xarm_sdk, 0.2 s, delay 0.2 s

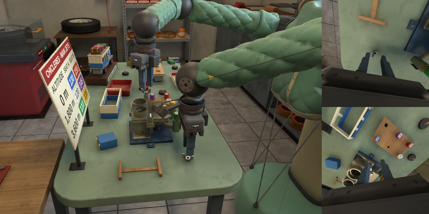R 804 152 132, -1 1 -100, -65 -76 0, 31. L 702 421 48, 0 0 -100, 1 -100 0, 32. Base. Camera 854 1017 496, -10 -88 -46, -99 11 1
right.set_servo_cartesian([803.9, 152.4, 132.2, 179.9, 0.5, -40.8])
right.set_gripper_position(237)
left.set_servo_cartesian([701.8, 420.5, 47.5, 179.8, 0.3, 0.5])
left.set_gripper_position(245)
base.move(0.0, 0.0, 0.0)

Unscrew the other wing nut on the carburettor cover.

right.set_servo_cartesian([802.4, 176.7, 132.3, 179.9, 0.1, -45.8])
right.set_gripper_position(245)
left.set_servo_cartesian([702.2, 420.8, 47.2, 179.8, 0.3, 0.5])
